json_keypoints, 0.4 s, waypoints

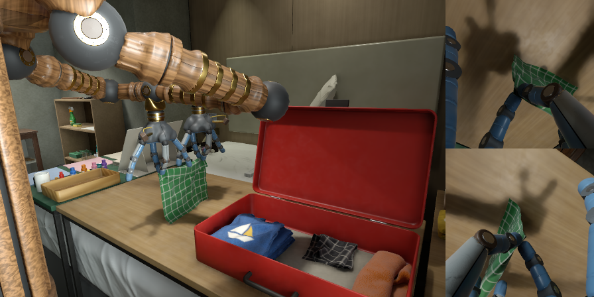R 424 39 200, 0 1 -100, 26 97 1, 0, tips 0 -9 178, 116 0 177, 0 10 177, -116 0 177. L 644 45 200, 0 0 -100, -12 -99 0, 0, tips 0 9 179, 123 0 175, 0 -10 179, -116 0 177. Base. Camera -184 -768 502, 75 63 -23, 64 -77 -4
{"right": {"points": [424.2, 38.7, 320.0, 421.6, 29.8, 199.9, 426.8, 49.1, 200.0], "thumb": [0.0, -9.2, 177.5], "index": [115.9, -0.1, 177.3], "middle": [-0.2, 9.8, 177.3], "ring": [-115.6, 0.0, 177.2]}, "left": {"points": [643.1, 45.3, 320.1, 642.4, 35.5, 200.1, 644.8, 55.4, 200.1], "thumb": [0.0, 9.2, 179.1], "index": [122.8, -0.1, 174.8], "middle": [-0.1, -10.0, 179.2], "ring": [-115.6, 0.0, 177.3]}, "base": [0.0, 0.0, 0.000]}

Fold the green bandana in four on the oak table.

{"right": {"points": [422.9, 75.7, 307.0, 420.7, 67.2, 186.9, 425.8, 86.6, 187.1], "thumb": [0.0, 2.7, 170.0], "index": [115.6, -0.1, 177.5], "middle": [-0.4, -7.9, 166.3], "ring": [-116.1, 0.0, 176.7]}, "left": {"points": [642.5, 82.2, 306.6, 641.8, 72.4, 186.6, 644.2, 92.6, 186.6], "thumb": [0.0, -6.5, 169.3], "index": [128.9, -0.1, 170.5], "middle": [0.0, 12.9, 164.4], "ring": [-115.5, 0.0, 177.3]}}
